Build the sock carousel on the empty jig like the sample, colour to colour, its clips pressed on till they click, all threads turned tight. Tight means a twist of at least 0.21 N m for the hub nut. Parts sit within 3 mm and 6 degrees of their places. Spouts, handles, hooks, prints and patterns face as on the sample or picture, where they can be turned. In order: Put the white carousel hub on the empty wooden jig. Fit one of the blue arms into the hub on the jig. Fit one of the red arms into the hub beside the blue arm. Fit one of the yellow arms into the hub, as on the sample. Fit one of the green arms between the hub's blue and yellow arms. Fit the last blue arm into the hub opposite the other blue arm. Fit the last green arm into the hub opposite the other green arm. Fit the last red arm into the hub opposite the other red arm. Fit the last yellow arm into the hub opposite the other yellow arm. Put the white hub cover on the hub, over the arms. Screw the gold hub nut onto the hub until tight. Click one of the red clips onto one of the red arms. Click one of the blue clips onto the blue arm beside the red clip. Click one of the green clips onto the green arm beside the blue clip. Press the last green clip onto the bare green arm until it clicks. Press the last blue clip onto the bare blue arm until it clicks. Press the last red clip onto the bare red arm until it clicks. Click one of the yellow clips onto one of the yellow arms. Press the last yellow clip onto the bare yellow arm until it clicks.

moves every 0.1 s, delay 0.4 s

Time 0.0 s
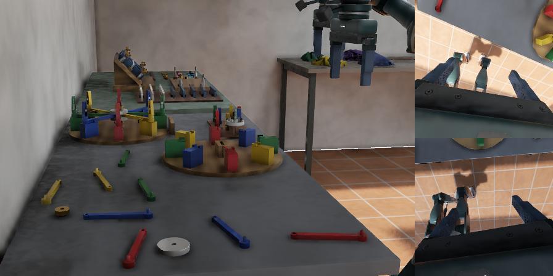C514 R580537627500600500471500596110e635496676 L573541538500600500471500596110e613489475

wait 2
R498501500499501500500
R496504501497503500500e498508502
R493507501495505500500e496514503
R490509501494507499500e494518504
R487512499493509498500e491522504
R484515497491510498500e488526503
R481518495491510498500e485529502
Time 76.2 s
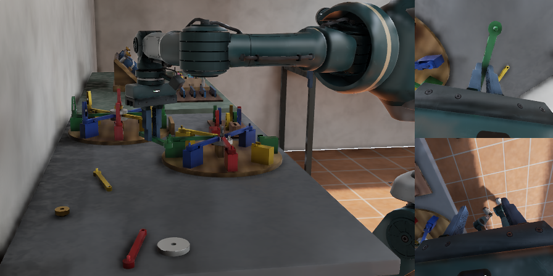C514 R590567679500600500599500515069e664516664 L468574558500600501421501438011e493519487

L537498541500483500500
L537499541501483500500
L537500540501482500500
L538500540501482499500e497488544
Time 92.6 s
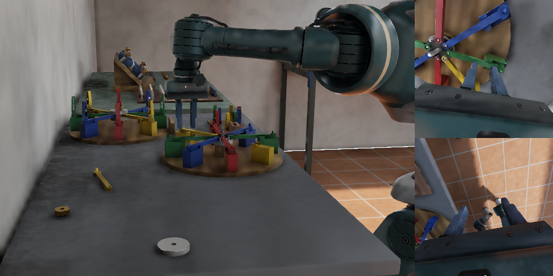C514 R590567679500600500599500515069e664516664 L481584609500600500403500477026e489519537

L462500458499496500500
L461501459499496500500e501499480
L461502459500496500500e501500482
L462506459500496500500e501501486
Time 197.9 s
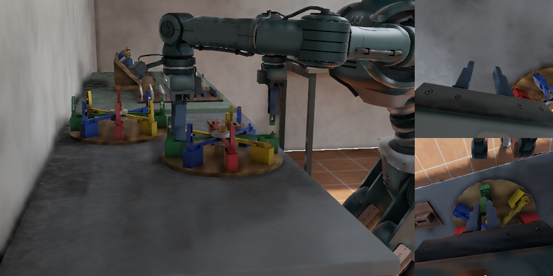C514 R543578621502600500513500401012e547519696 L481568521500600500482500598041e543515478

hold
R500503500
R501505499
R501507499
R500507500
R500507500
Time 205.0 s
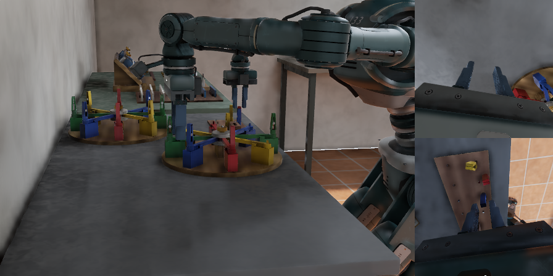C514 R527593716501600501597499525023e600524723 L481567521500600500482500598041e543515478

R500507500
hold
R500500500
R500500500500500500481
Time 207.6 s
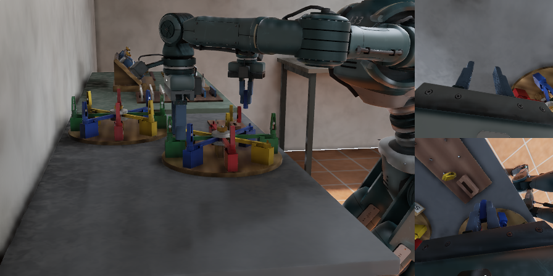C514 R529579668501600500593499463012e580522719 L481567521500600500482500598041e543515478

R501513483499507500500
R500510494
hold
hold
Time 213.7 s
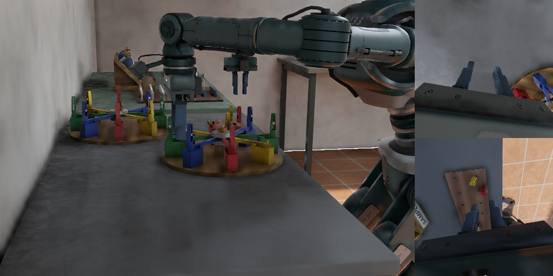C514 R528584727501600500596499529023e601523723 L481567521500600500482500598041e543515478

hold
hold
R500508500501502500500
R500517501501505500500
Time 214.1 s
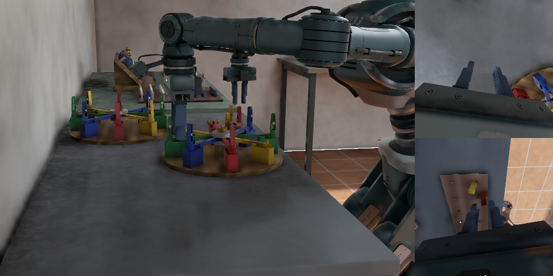C514 R528589727501600500594499533023e601523723 L481567521500600500482500598041e543515478

R501525501500506500500
R500527501500506501496
R500523500
R500516499500501500500
R500508499
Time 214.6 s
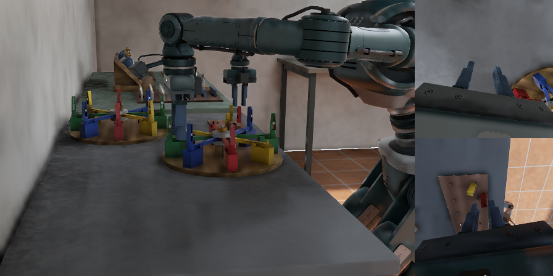C514 R528594728501600501596499529023e600524723 L481567521500600500482500598041e543515478

hold
hold
R500500500500500500481
hold
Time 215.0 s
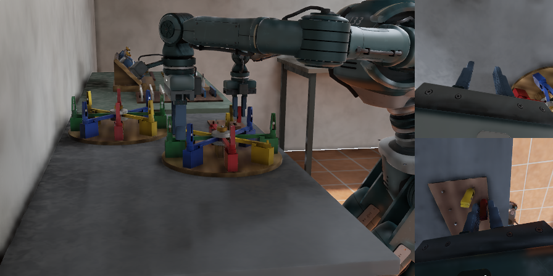C514 R528602728501600501597499525019e599525723 L481567521500600500482500598041e543515478

hold
hold
hold
hold
R500489500
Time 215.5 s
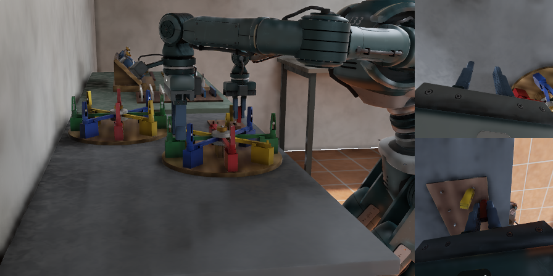C514 R528602728501600501597499525012e599525723 L481567521500600500482500598041e543515478

R500475498
R497462490500501500500
R494456480500502500500
R490461467500502500500e492494500
R487471456500502500500e483495498
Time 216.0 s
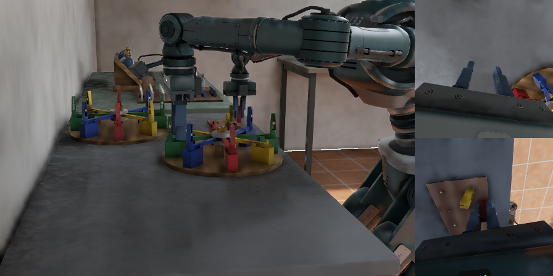C514 R528600728501600501597499525012e600524723 L481567521500600500482500598041e543515478

R484482448500502500500e476496496 Le501499500
R484491446500502500500
R483496445500502500500
R483499444500502500500
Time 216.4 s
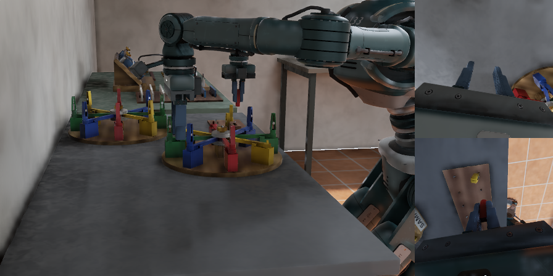C514 R525583717500600501597500522012e597522723 L481567521500600500482500598041e543515478

R482500444500502500500
R482500445499502500500e460498485
R483500445499502500500
R483500445499502500500
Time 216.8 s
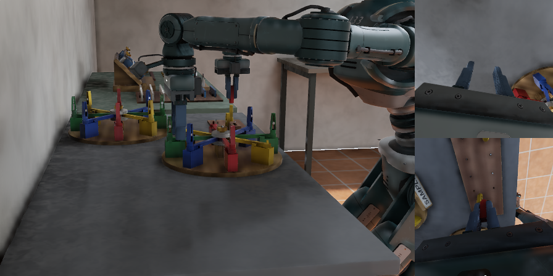C514 R517580695500600501598499519012e584522720 L481567521500600500482500598041e543515478

R483501446500502500500
R484503450500502500500
R488508465
R494513480
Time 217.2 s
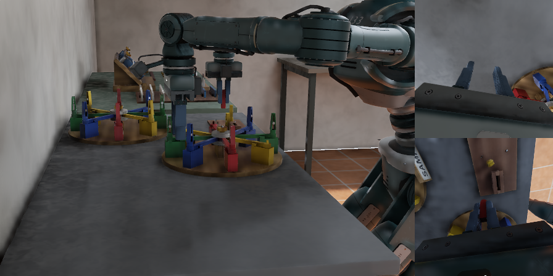C514 R510580674501600501599499517012e571522715 L481567521500600500482500598041e543515478

R498511493
hold
hold
hold
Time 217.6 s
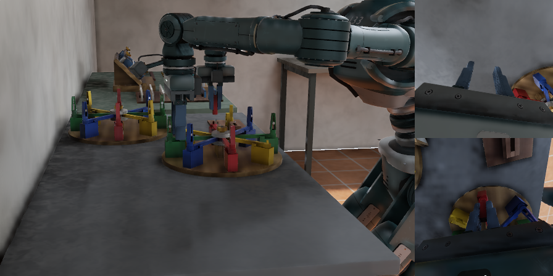C514 R502582654501600501599499514012e555524704 L481568521500600500482500598041e543515478

R500502500
R500505500499501500500
R500507500
R499507500
R499507500
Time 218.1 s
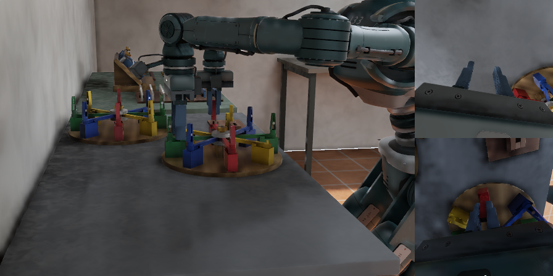C514 R502584653501600500599499514012e555524704 L481567521500600500482500598041e543515478

R500506500
R500504500
hold
hold
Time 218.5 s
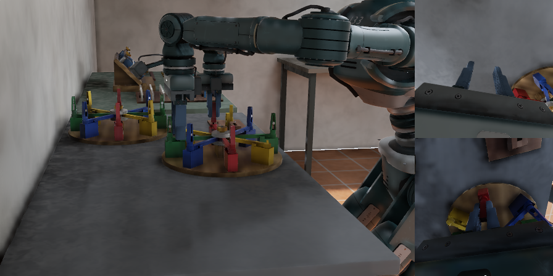C514 R502587653501600500599499513012e555526704 L481567521500600500482500598041e543515478

R500506500
R500509500
R500511500
R500513500
R500514500
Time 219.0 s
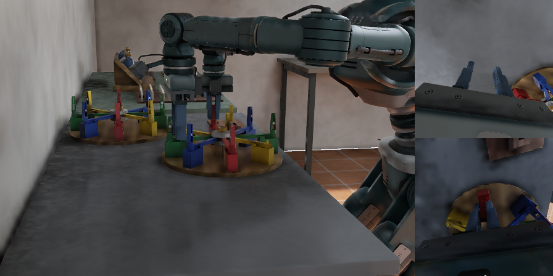C514 R502588653501600500599499513012e555526704 L481567521500600500482500598041e543515478

hold
hold
R500515500
R500516500
R500517500
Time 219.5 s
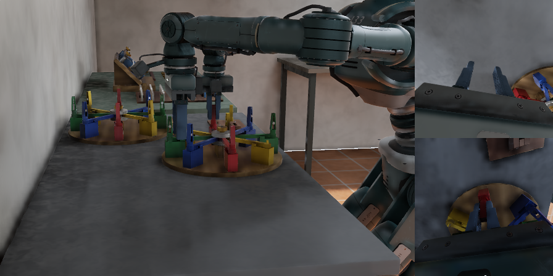C514 R502588653500600500599500513012e555526704 L482567521500600500482500598041e543515478

R500518500
R500519500
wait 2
R500510500
R500503500
R501500500
R500498500
hold
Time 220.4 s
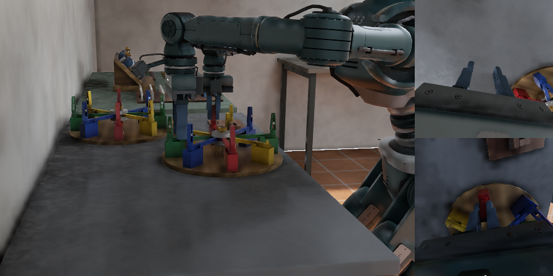C514 R502588653500600500599500513012e555526704 L482567521500600500482500598041e543515478

R500498500
hold
hold
R500500500
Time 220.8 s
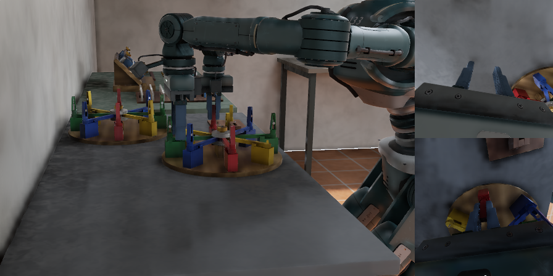C514 R502588653501600500599499513012e555526704 L481567521500600500482500598041e543515478

R500501500499500500511
hold
hold
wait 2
R500501500
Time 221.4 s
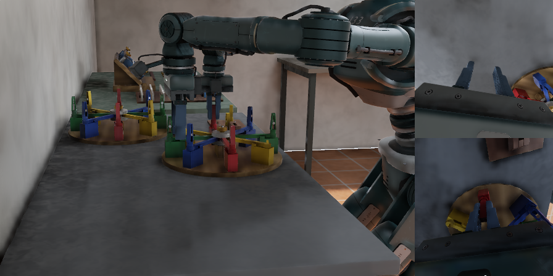C514 R502588653501600500599500513019e555526704 L481567521500600500482500598041e543515478

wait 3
R500490500e499491500
R501479500e501489501
R501465503e501485503 Le500501500
R503459509
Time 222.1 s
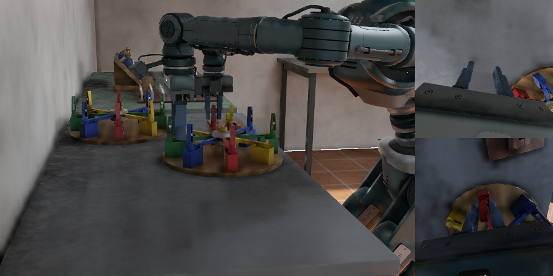C514 R502588653501600499599499513023e555526704 L481567521500600500482500598041e543515478

R505466525501502500500
R508479540501503500500
R510491550500503500500
R511497552500503500500
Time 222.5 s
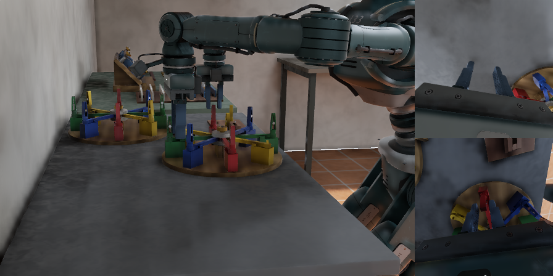C514 R502578653500600499599500513023e556522705 L481567521500600500482500598041e543514478

R511500552500503500500
R510501552501503499500
R510501552501503499500
R510500552500503500500
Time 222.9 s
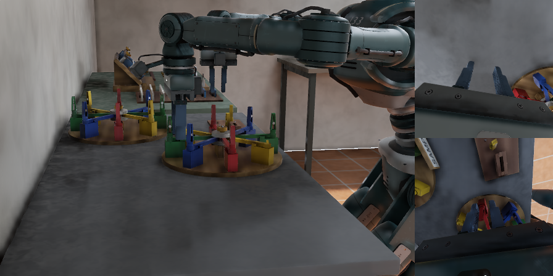C514 R506569670500600499600500510023e565519712 L481567521500600500482500598041e543515478

R511500552500503500500
R511501552500503500500
R510503551501503500500
R509507551501503500500
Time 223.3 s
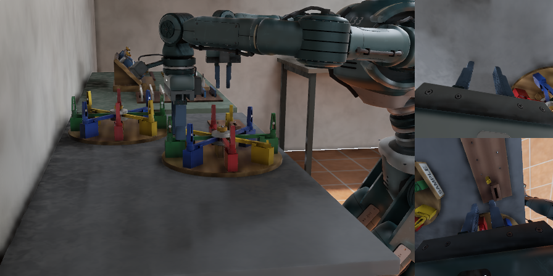C514 R511570692501600500600499505023e578520718 L481567521500600500482500598041e543515478

R509514549500503500500
R509522546500503500500
R507531536500503500500
R504537525500503500500
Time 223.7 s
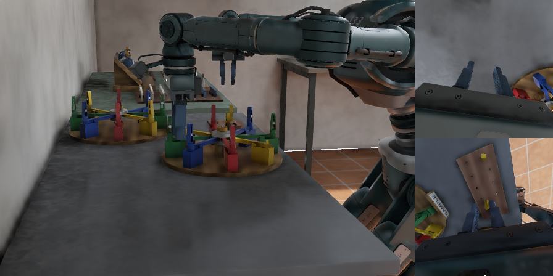C514 R517571716501600500600499500023e591521722 L481567521500600500482500598041e543515478

R502533513e500502501
R500525505501501500500e499500500
R500512501
R500504500
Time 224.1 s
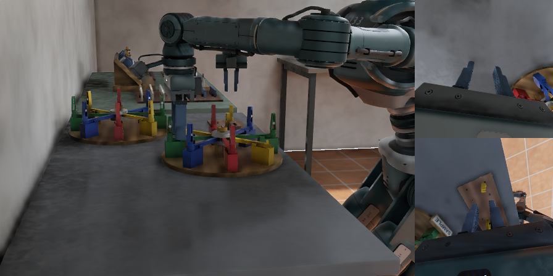C514 R521583732501600500600499496023e594523723 L481567521500600500482500598041e543515478

R500500500
hold
R500501500500501500500
R500508500500504500500
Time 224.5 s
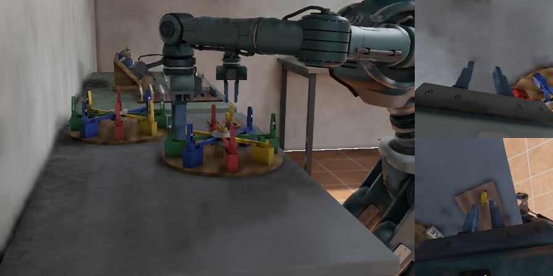C514 R521589733501600501600499495023e594523722 L481567521500600500482500598041e543515478

R501517500500506500500
R501525500500507500500
R500527500499506500496
R500523500
R500517500500501500500
R500508500
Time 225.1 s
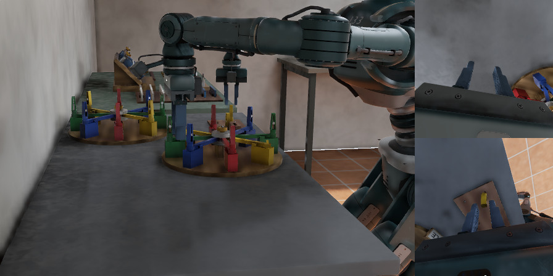C514 R521594733501600501599499489023e593524722 L481567521500600500482500598041e543515478

hold
hold
R500500500500500501481
hold
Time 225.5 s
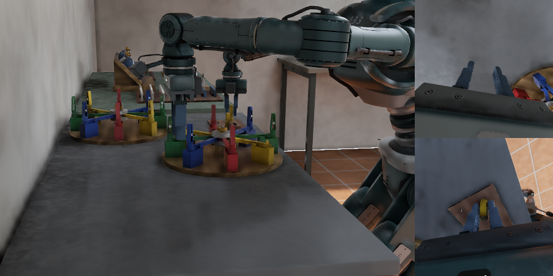C514 R521602734501600500599499485019e591526722 L481567521500600500482500598041e543515478

R500500500500500500500
hold
hold
hold
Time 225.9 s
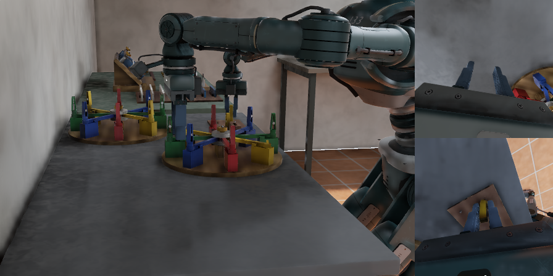C514 R522603734500600501599500485013e592526722 L481567521500600500482500598041e543515478

R500490500500499500500
R499478499500497500500
R497465493500493500500
R494459485500488500500
R490462473500486500500
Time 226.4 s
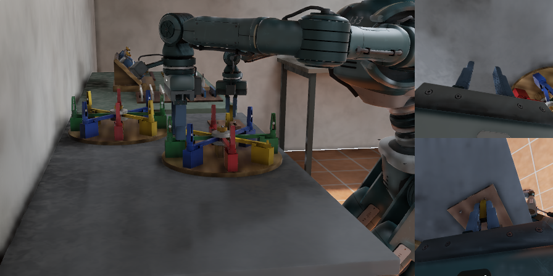C514 R522602734501600501599499485012e592526722 L481567521500600500482500598041e543515478

R485470463500486500500
R482480456500486499500
R480487452500485499500e475496494
R480495451500486500500e473497493
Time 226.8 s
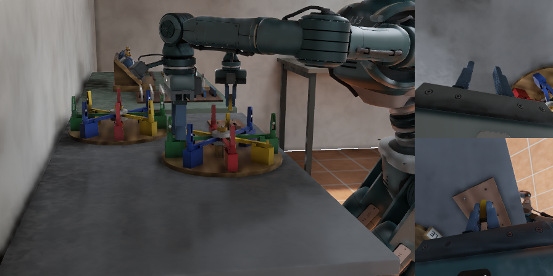C514 R519588729500600501600500497012e592523722 L481567521500600500482500598041e543515478

R479498451500486500500e472498490
R479500451500486500500e470500488
R479499450500485500500e468499485
R479500450499485500500e468500484
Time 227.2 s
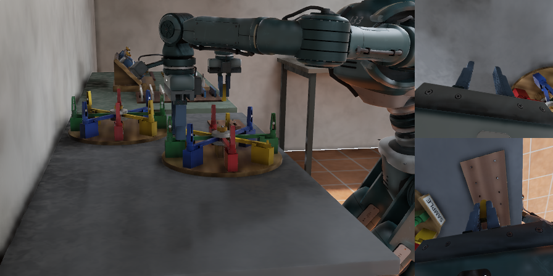C514 R511580711501600501598499518012e583522720 L481567521500600500482500598041e543515478

R479500451499486500500e467500481
R479500452500486500500e467500478
R479500450500486500500e467500475
R479500451500486500500e468500473
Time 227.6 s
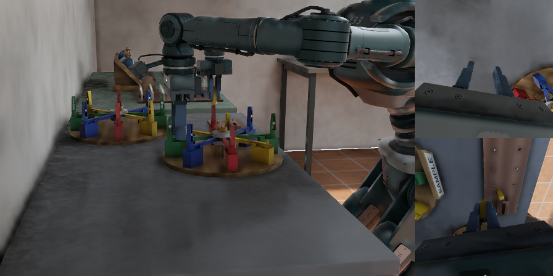C514 R502580690501600501592499538012e569522714 L481567521500600500482500598041e543515478

R479500450499485500500e469500470
R479500451499485501500
R480500451499486501500
R480501453500487500500
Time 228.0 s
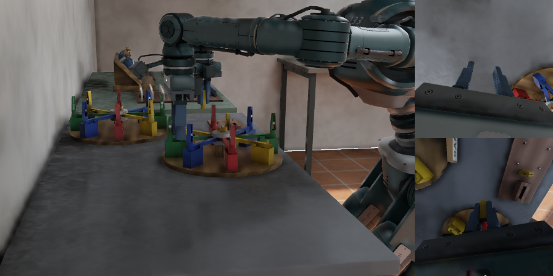C514 R492580670501600500583499556012e555522704 L481567521500600500482500598041e543515478

R482503457500488500500
R487509470500491501500
R493513485500494501500
R498510495
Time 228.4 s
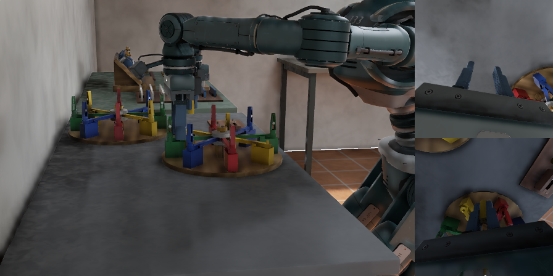C514 R483580649501600500569500572012e542522690 L481567521500600500482500598041e543515478

R500504499
hold
hold
R500502501
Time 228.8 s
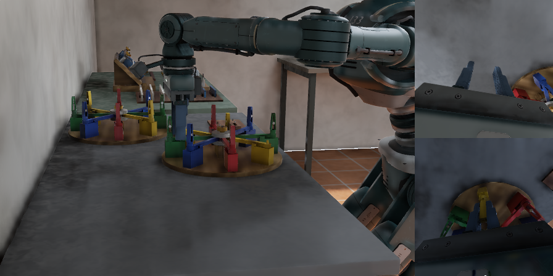C514 R478584639501600500561500580012e538524682 L481568521500600500482500598041e543515478

R500505501
R500507500
R499507500
R500506500
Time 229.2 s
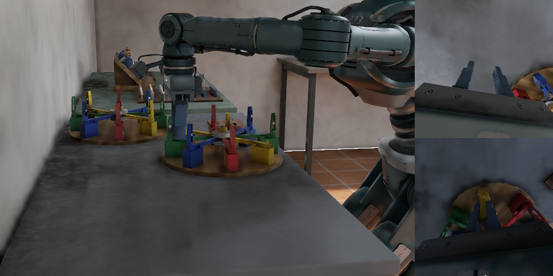C514 R478585639500600500560500580012e538524682 L481567521500600500482500598041e543515478

R500506500
R500504500
hold
hold
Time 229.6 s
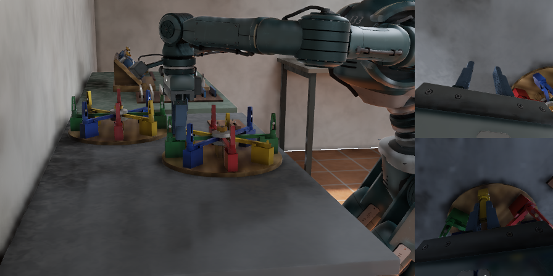C514 R478588639500600500560500580012e538525682 L481567521500600500482500598041e543515478

R500508500
R500514500
R500518500
R500520500
R500521500
hold
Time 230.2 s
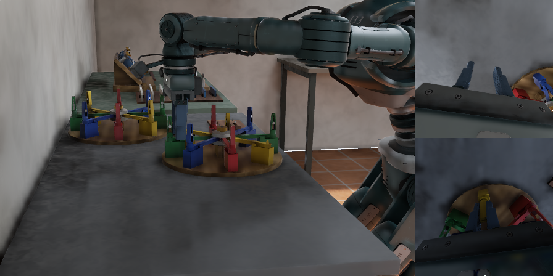C514 R478588639500600500560500580012e538526682 L481567521500600500482500598041e543515478

hold
R500511500
R500503500
R500500500
R500498500
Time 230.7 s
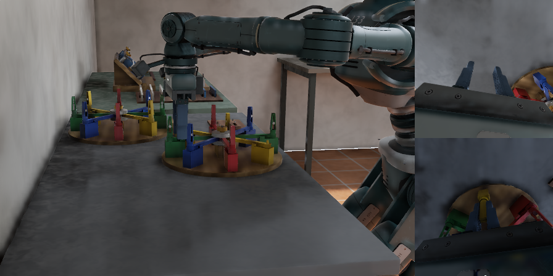C514 R478588639500600500560500580012e538526682 L482567521499600500482500598041e543515478

hold
hold
hold
hold
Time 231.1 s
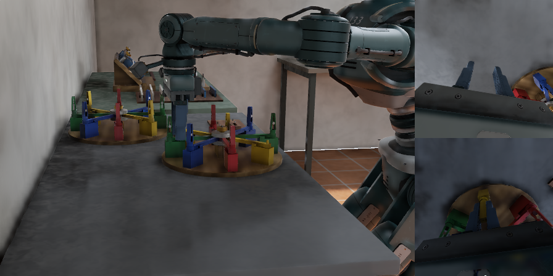C514 R478588639500600500560500580012e538526682 L481567521500600500482500598041e543515478

R500501500499500499511
hold
hold
R501500500500500500500
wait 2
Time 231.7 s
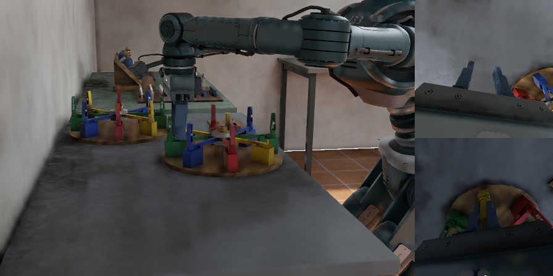C514 R478588639500600500560500580012e538526682 L481567521500600500482500598041e543515478

hold
hold
R500491500
R500479500
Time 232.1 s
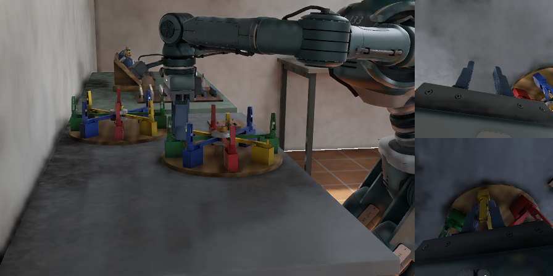C514 R478588639500600500560500580023e538526682 L481567521500600500482500598041e543515478

R501464502500501500500
R504457506500503500500
R512461519500506500500
R520473532500509500500
R525486542500510499500
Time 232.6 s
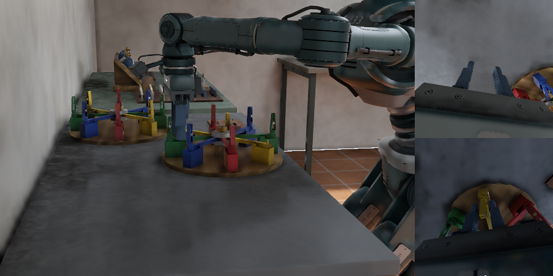C514 R478584639500600500560500580023e538524682 L481567521500600500482500598041e543515478

R527494544500510499500
R528499545500510499500
R528500545500510500500e536497535
R528501546500509500500e537500532
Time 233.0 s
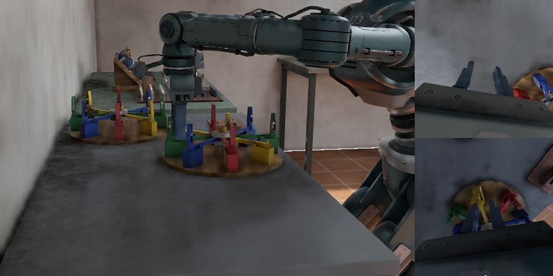C514 R484568648500600500568500574023e546517694 L481567521500600500482500598041e543515478

R528502545500509499500e537502528
R528506545500510499500
R527510544501510499500
R525518542500510500500
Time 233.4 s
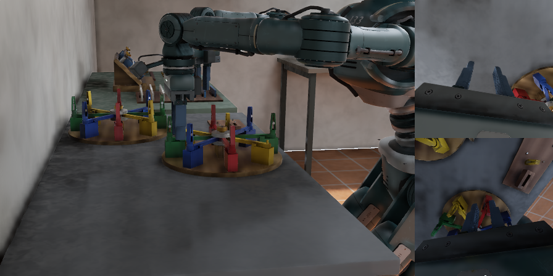C514 R496567667500600500578500563023e561517709 L481568521500600500482500598041e543515478

R522526537500510500500
R518534529500509499500
R512539520500508499500
R506534510500507500500
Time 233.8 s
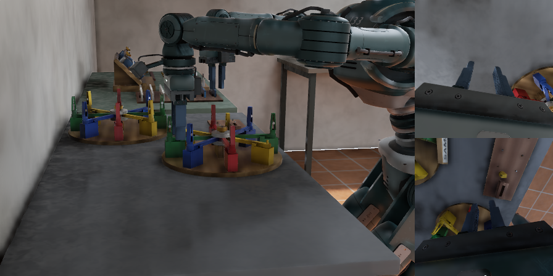C514 R508570685501600500586499552023e577520718 L481567521500600500482500598041e543515478

R502525504500505500500
R500513501
hold
hold
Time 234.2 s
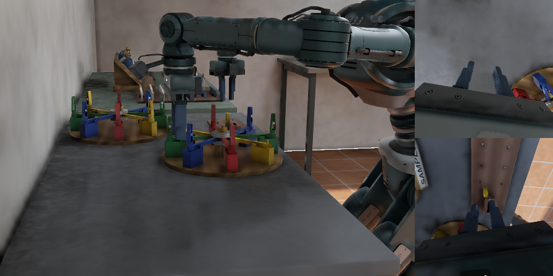C514 R515585696501600499592499540023e585523721 L481567521500600500482500598041e543515478

hold
hold
R500508499500501500500
R501518499500502500500
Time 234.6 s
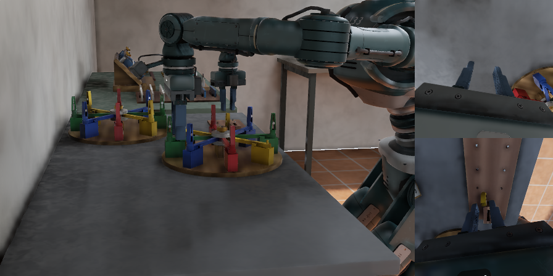C514 R516589697501600500593499537023e585524721 L481567521500600500482500598041e543515478

R501526500501503500500
R500527500501502501496
R500523500
R500516500
R500508500
hold
